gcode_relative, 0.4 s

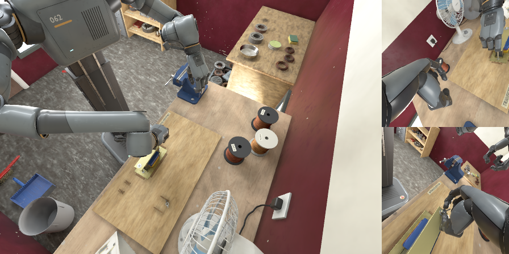R 536 -44 110, 0 -1 -100, -38 93 -1, 5, tips 17 31 108, 25 61 109, 6 43 74, -13 41 67. L 506 207 230, 0 0 -100, -97 26 0, 9, tips 17 -28 108, 26 -65 109, 6 -43 74, -13 -40 67. Camera 840 -206 790, -32 40 -86, 72 69 5

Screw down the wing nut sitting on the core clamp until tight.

T1 G91 G1 X0.3 Y-2.7 Z-0.4 A0.1 B-0.1 C-31.4 S5.0
T2 G91 G1 X0.1 Y-0.3 Z0.0
